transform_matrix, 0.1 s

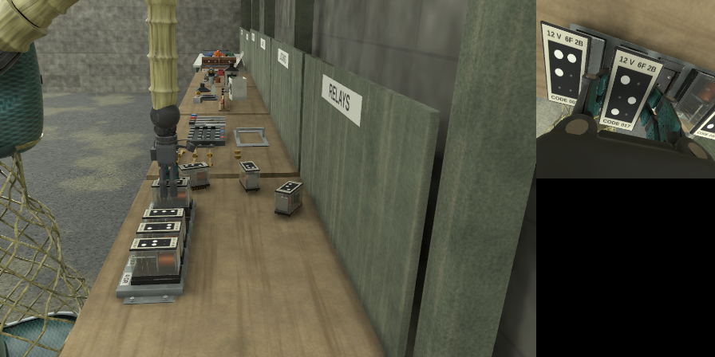R 480 -407 974, 0 1 -100, -44 -90 -1, 56. Base. Camera 57 -1673 1481, 49 80 -34, 85 -52 1
matrix: 0.900 -0.437 0.005 0.480 -0.437 -0.900 0.010 -0.407 0.000 -0.011 -1.000 0.974; gripper: 0.056
base: 0.000 0.000 0.000

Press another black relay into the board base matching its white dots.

matrix: 0.899 -0.438 0.004 0.480 -0.438 -0.899 0.011 -0.408 -0.001 -0.011 -1.000 0.975; gripper: 0.045
